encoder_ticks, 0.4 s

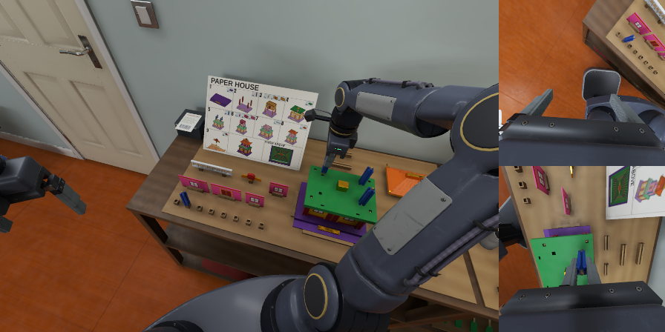R joints 18 11 1 101 -22 63 -65, 398 -377 210, 0 0 -100, 84 -55 0, 15. L joints -17 -8 -8 100 -21 91 9, 324 278 362, 0 0 -100, 0 -100 0, 110. Torso joints 478. Base. Camera 45 -22 726, 60 -18 -78, -29 -96 0
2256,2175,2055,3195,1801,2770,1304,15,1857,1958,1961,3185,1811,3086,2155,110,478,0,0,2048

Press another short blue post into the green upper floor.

2261,2185,2051,3206,1798,2748,1305,0,1857,1958,1961,3185,1811,3086,2155,110,478,0,0,2048
